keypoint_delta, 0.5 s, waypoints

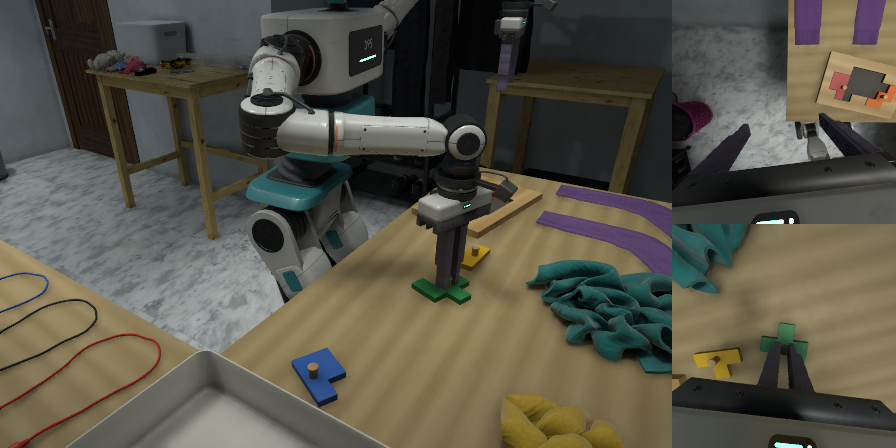R 192 478 731, 0 100 0, -82 0 -58, 14. L 459 257 1359, 0 100 0, -43 0 -90, 128. Base. Camera 504, -1 45 89, 100 1 0

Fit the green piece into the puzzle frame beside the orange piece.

R503462508490500491511500508 B500500500
